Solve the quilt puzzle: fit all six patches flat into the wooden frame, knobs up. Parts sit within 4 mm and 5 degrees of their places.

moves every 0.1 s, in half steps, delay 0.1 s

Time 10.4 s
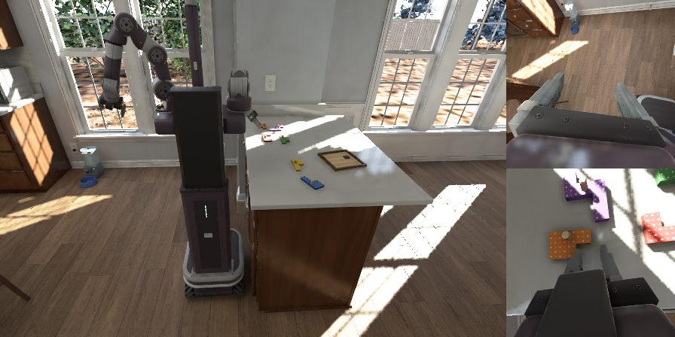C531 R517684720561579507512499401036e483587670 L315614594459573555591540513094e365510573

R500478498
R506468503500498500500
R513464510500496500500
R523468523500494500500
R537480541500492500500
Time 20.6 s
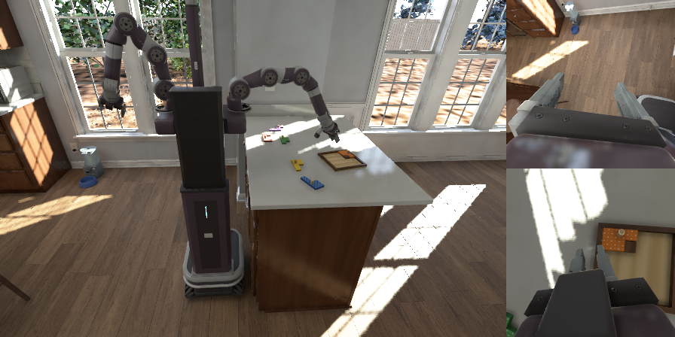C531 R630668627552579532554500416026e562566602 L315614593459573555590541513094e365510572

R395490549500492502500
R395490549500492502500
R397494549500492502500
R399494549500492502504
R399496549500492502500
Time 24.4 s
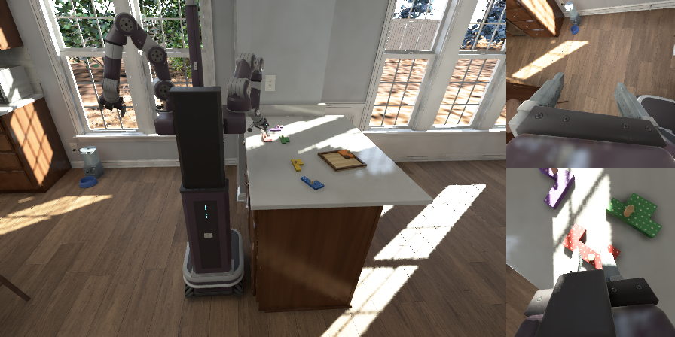C531 R527681676539582541573500432037e506564656 L315614593459573555591540513094e365510573

R500514498
R500506498
hold
R500500500
R500500500500500500464
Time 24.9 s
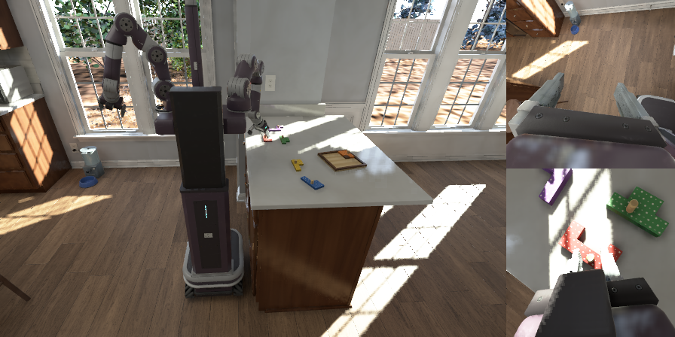C531 R528684676539582541573500432037e507567657 L315614593459573555591540513094e365510573

hold
hold
hold
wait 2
R500486498
R502472498
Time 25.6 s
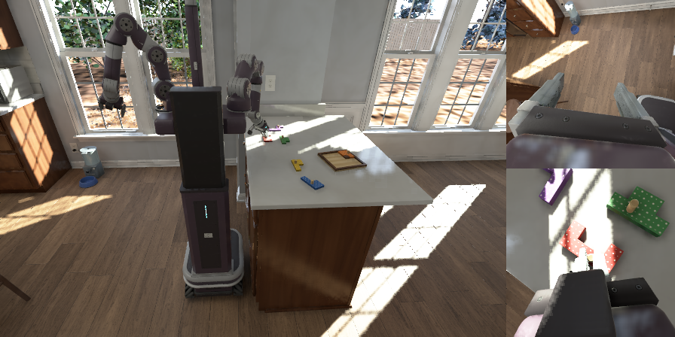C531 R527684676539582541573500432014e507567657 L315614593459573555591540513094e365510573

R504458497
R509448491e509450489 Le502500500
R523448477500498500500
R539456463
R557466447500496500500
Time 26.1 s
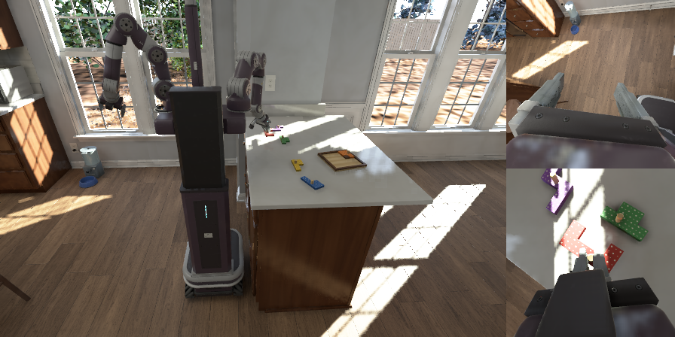C531 R531672672538582542574500433014e509556653 L315614593459573555591540513094e365510573

R569476434500496498500
R576482427500496498500
R576486427500496500500
R578486427500496500500
R576488427500496498500
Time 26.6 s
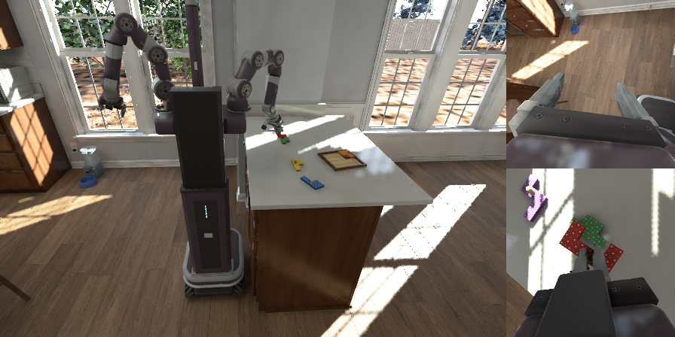C531 R550666655536582544577501436014e531550635 L315614593459573555591540513094e365510573

R576490427498496498500
R576492427498496500500
R576492427500496500500
R576494427500496500500
R576496427498496500500
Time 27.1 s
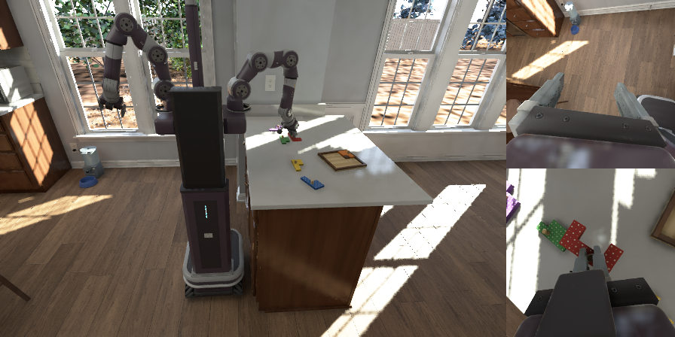C531 R571664635534582546580501440014e547547609 L315614593459573555591540513094e365510573

R576496427498496500500
R576498427500496498500
R574500429500496498500
R574502427498496500500
R576504427498496500500
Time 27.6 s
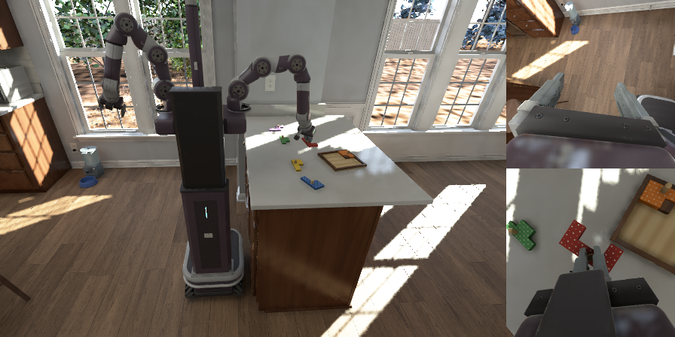C531 R592664615532582548582501443014e554549589 L315614593459573555591540513094e365510573

R576506429498494498500
R573506431
R575508431500496498500
R573510433500496500500
R565516438500496500500
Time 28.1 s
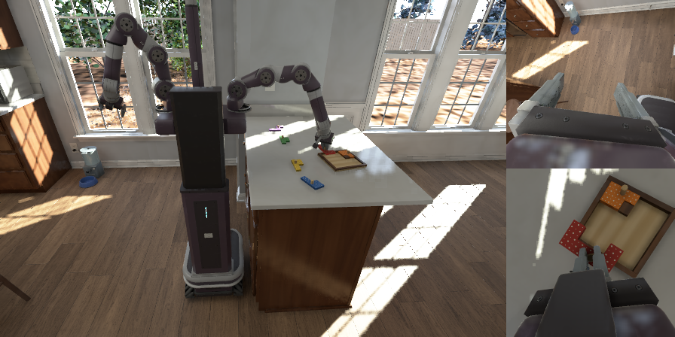C531 R612667596530582549585501448014e559558576 L315614593459573555591540513094e365510573

R553522450500496498500
R536528468
R520530482498500498500
R509526495
R502520502
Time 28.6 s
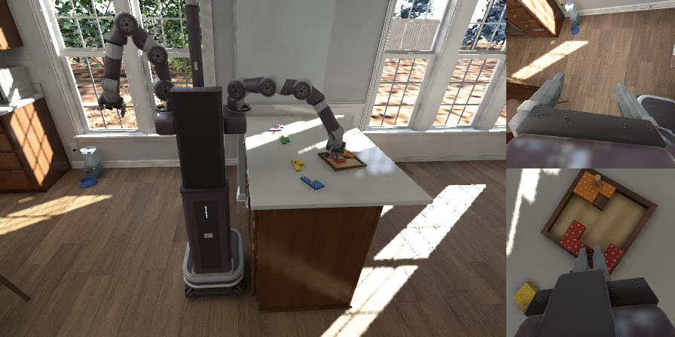C531 R623674584528582550586501450014e562574569 L315614593459573555590540513094e365510573

hold
hold
R498498504
hold
hold
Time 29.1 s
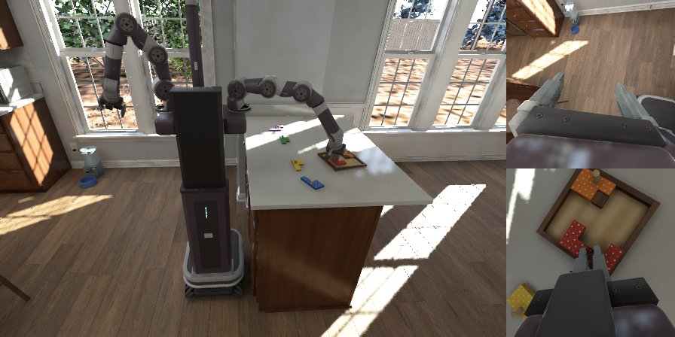C531 R624677585529582550586500450014e562578569 L315614593459573555590541513094e365510573

hold
R496496503
R495496505
hold
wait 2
R500498502
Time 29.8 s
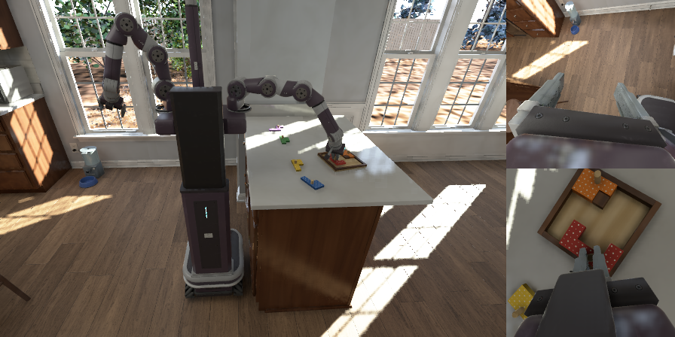C531 R623676585529582550586500450014e562577569 L315614593459573555590541513094e365510573

R501500504
R501504504500500502500
R501506504
R500508502
R498510502
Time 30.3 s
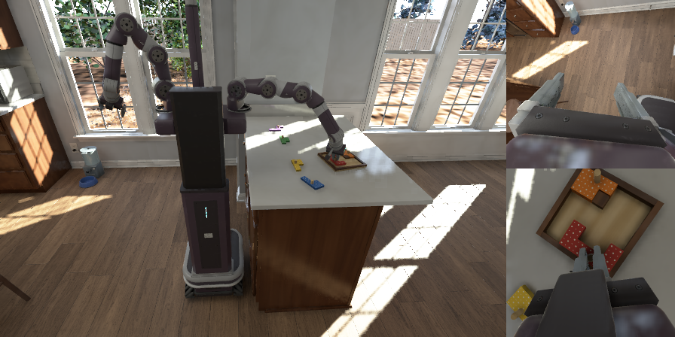C531 R624678586528582550586501450014e562579569 L315614593459573555590540513094e365510573

R498510502
R498508502
R498508502
R496508499
R496508499
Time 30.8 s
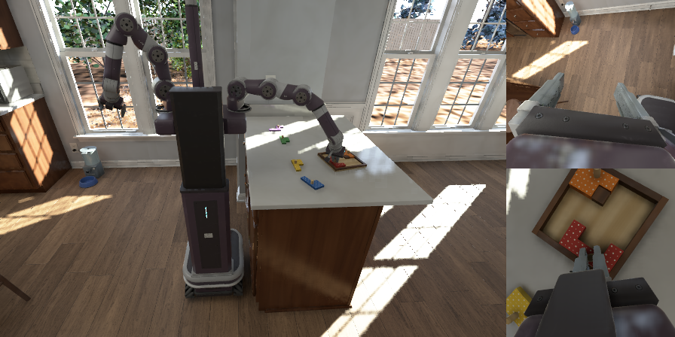C531 R624681586528582550586501450014e562582569 L315614593459573555590540513094e365510573

R496508498
hold
hold
hold
R498500502500500500510
R498500502500500500509
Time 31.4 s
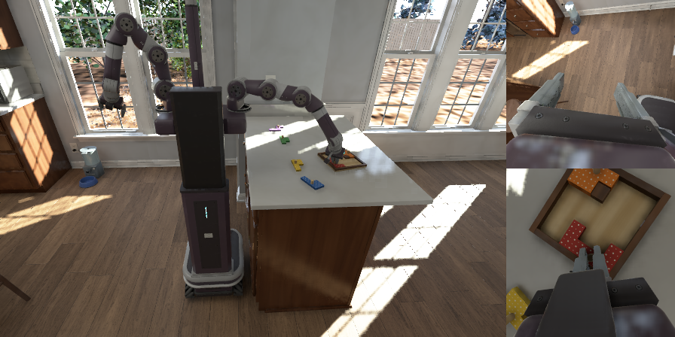C531 R624682585528582550586501450014e562584569 L315614593459573555590540513094e365510573

hold
hold
R499492504
R498480504
R495468505
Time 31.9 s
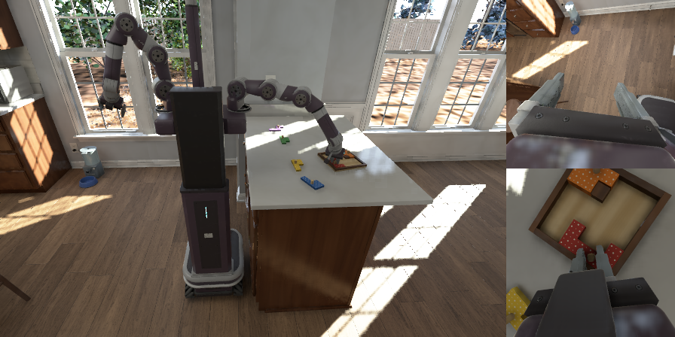C531 R624682585528582550586501450023e562584569 L315614593459573555590541513094e365510573

R490458513
R484454530500496500500
R473456551500492500500
R462464572500488500503
R454474589502486500500
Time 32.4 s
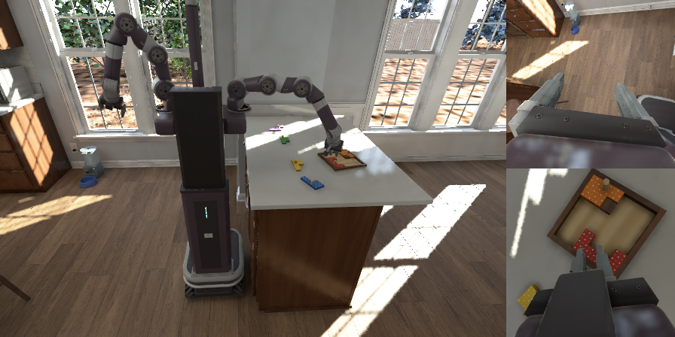C531 R621672591527582550588500452023e562571572 L315614593459573555590541513094e365510573

R451480599502484500500
R446484602502484500500
R446486602502484500503
R446488602502482500500
R446488602502482500500
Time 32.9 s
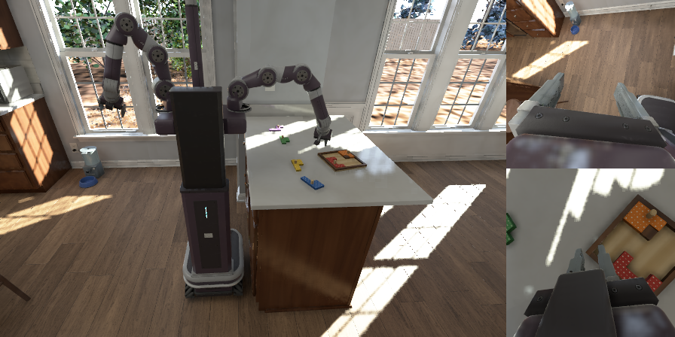C531 R608667616521581554593500464029e561560586 L315614593459573555590541513094e365510573

R446490602502484500500
R446490602502484500504
R447492600502484500500
R449494600502484500500
R449496600502484500500
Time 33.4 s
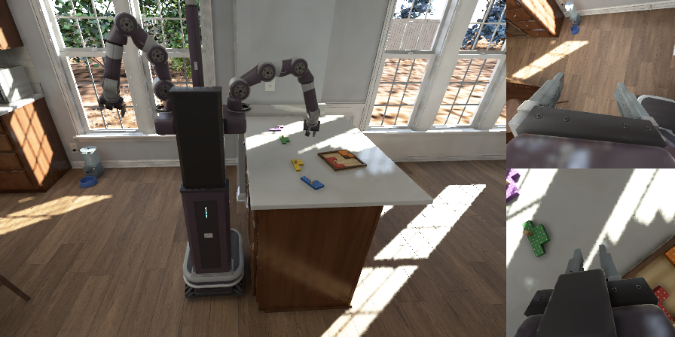C531 R594665643513581557598500478033e558555604 L315614593459573555590541513094e365510573

R446496602502484500503
R447498598502484500500
R447500600502484500500
R449500598502484500500
R449502598504484501500
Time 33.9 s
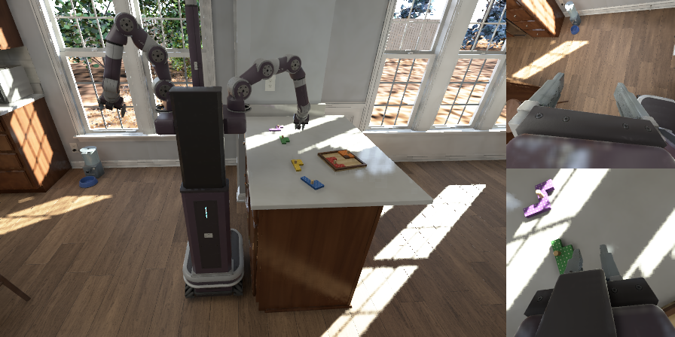C531 R580665670504581559600501493036e552555623 L315614593459573555590541513094e365510573

R447504598504486499500
R449504598502486498500
R449504598502484500500
R449506598502484500500
R451508597502484500500
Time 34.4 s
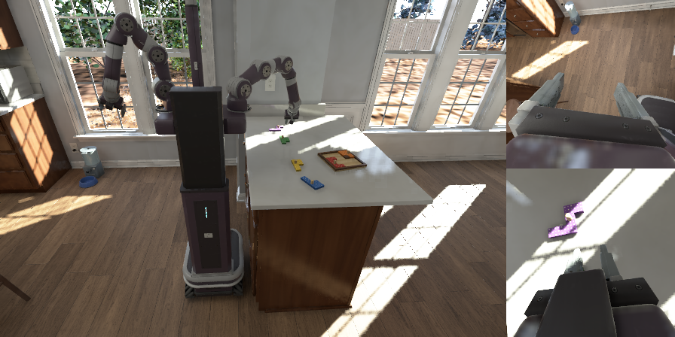C531 R566666696495580560600500507036e543559640 L315614593459573555590540513094e365510573

R452510593502486500500
R457514583504488501500
R467518566504490501500
R478518542502494498500
R489512523502496498500
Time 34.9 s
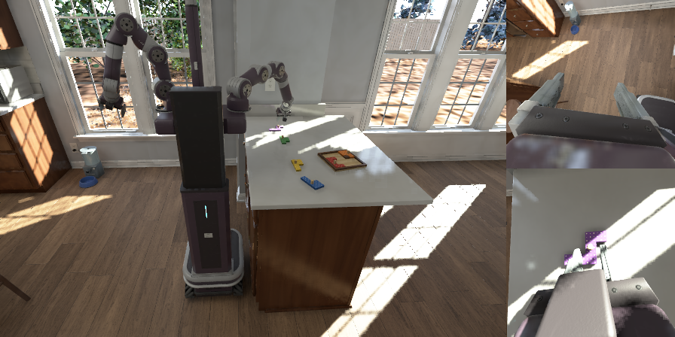C531 R554671719488579560598501519036e535569652 L315614594459573555591540513094e365510573

R497504510
R500500502
hold
hold
hold
hold
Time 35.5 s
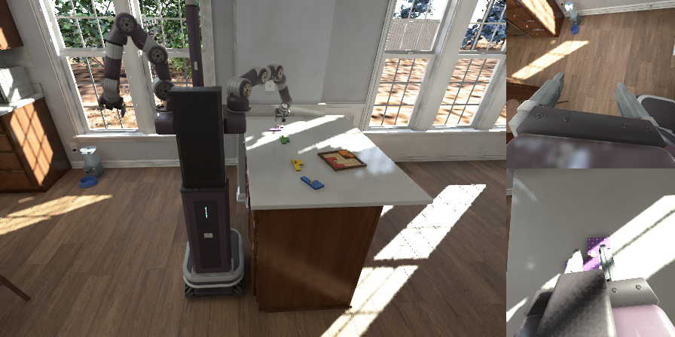C531 R552673723487579560598500521036e534572653 L315614593459573555590540513094e365510573

R501498496
hold
R501498496
hold
hold
R499508504
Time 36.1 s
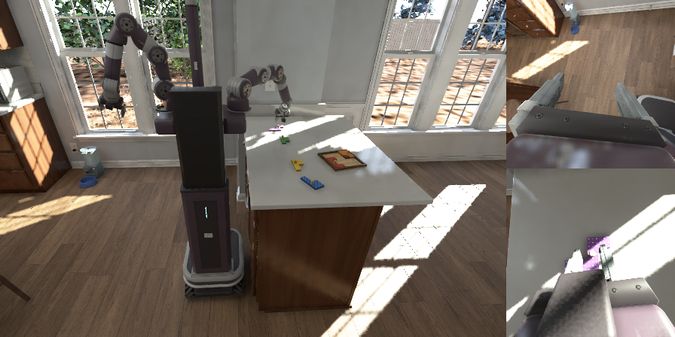C531 R552673722487579561598500521036e534572653 L315614593459573555590540513094e365510573

R499520508498500500500
R497530510
R497534510
R499532506
R500528502
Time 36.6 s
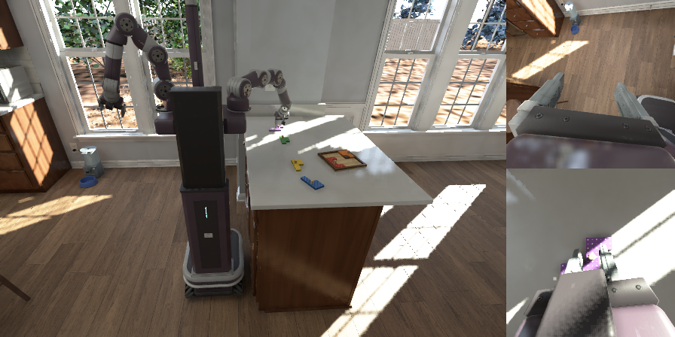C531 R552680724487579560598500521036e534579654 L315614593459573555590540513094e365510573

R500520500
R500514498
R500506498
hold
hold
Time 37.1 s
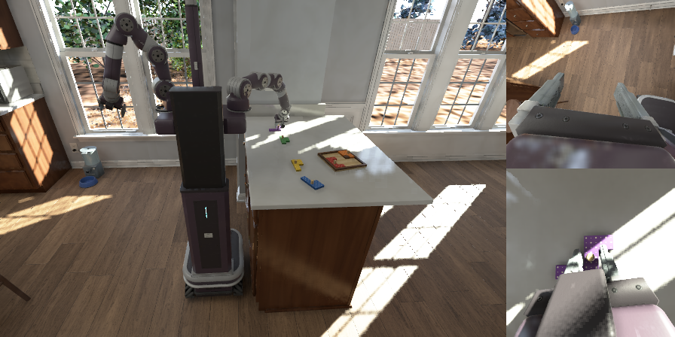C531 R552684725487579560598500521036e534585654 L315614593459573555590540513094e365510573

R498498500500500500465
hold
hold
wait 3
R500486498
R500472498
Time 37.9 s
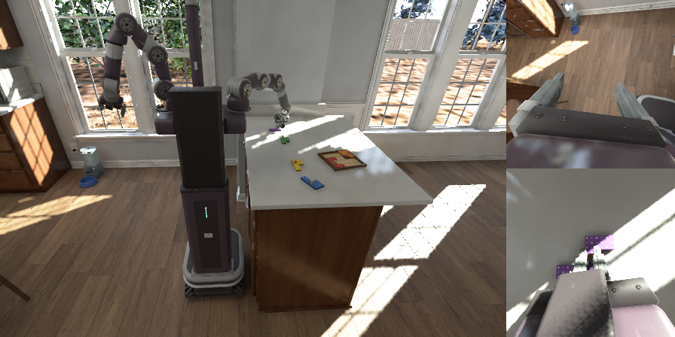C531 R552684725487579560598500521013e533585655 L315614593459573555590540513094e365510573

R503456494500502500500
R506446489500504500500
R517448474500508500500
R532454456500512500500
R548466438500518502500
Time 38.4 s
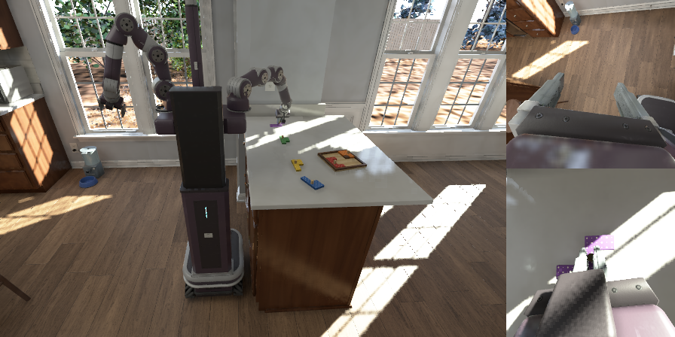C531 R554673722490579560598500517013e534573653 L315614594459573555590540513094e365510573

R558478425498522502500
R565482418498524500500
R568484414500526500500
R566488414500528500500
R568488412498528500500
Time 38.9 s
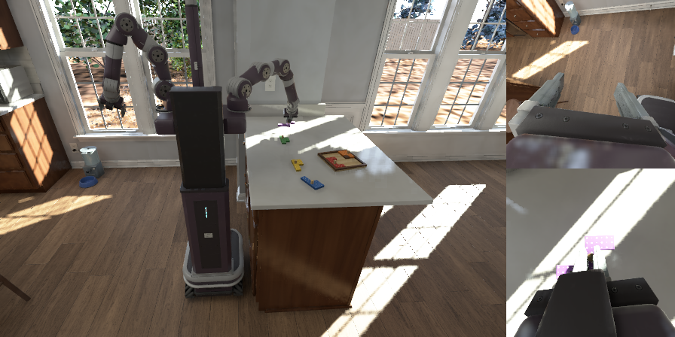C531 R570667703501579561600500497013e542562642 L315614593459573555590541513094e365510573

R568490412498526500500
R568492412500526500500
R568492414500528500500
R568492412500528500500
R566494414500526500500
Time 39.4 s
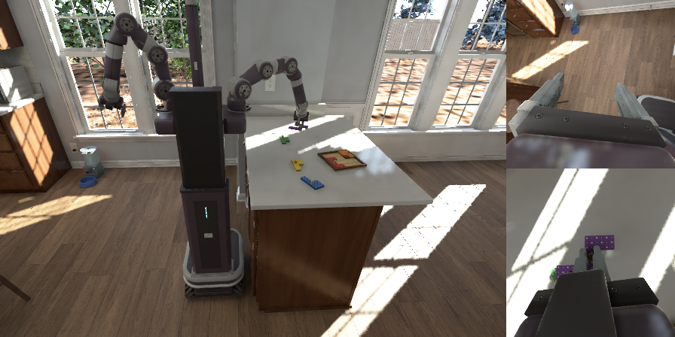C531 R589665680516579559596501472013e550558628 L315614593459573555590540513094e365510573

R568494412498526500500
R568496414498528500500
R568498414500528498500
R566498414500528498500
R566500412498528500500
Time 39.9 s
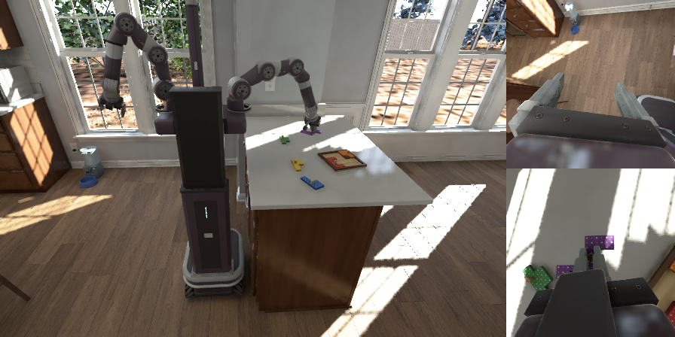C531 R607664657530579554586501450013e556558614 L315614593459573555590540513094e365510573

R566500414498526500500
R568502414500526498500
R568504414500528498500
R566504412500528500500
R566504412498528500500
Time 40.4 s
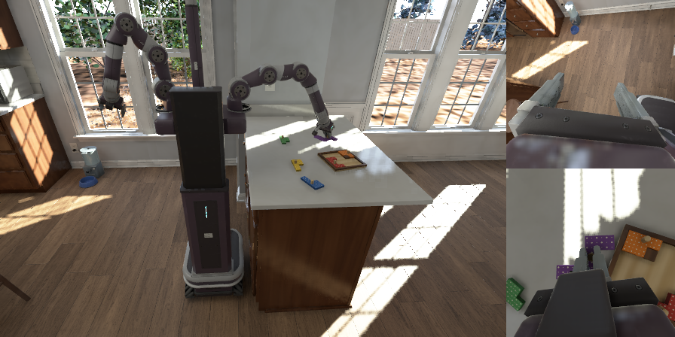C531 R625665633543579545572501430013e561562602 L315614593459573555590540513094e365510573

R566506414498528498500
R566506414500528498500
R563508417500526498500
R558514425498524498500
R548520438498520498500
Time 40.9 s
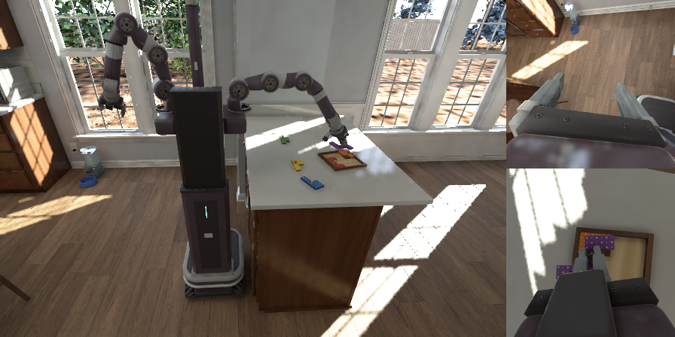C531 R643667610552579533552501415013e565571591 L315614593459573555590540513094e365510573

R534524458500514498500
R521528477500510498500
R509526491
R502520500
R498510504
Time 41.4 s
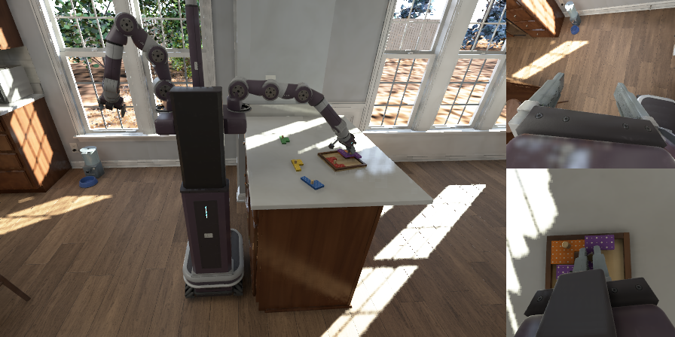C531 R651675599556579526542501409013e565585587 L315614593459573555590540513094e365510573

hold
hold
R498498502
hold
hold
